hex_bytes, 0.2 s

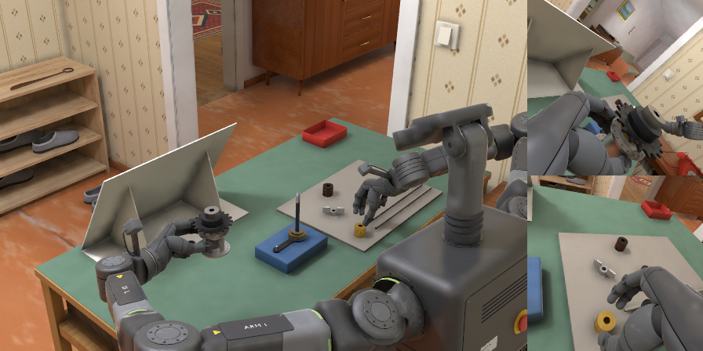R 254 917 1421, -27 96 -5, -16 0 99, 38, tips 15 20 124, 24 73 125, 7 73 125, -10 40 66, -21 39 59. L -109 768 1108, 95 15 26, 26 0 -97, 34, tips 15 -22 124, 23 -71 125, 5 -71 125, -10 -43 56, -22 -42 51. Base. Camera 991, 0 49 87, 100 0 0

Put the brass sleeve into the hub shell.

7D182C8D88008008009A2800800800800800800800800800800800800800800800802805801800800800CD8800800800800800800800800800800800800800800800800800800
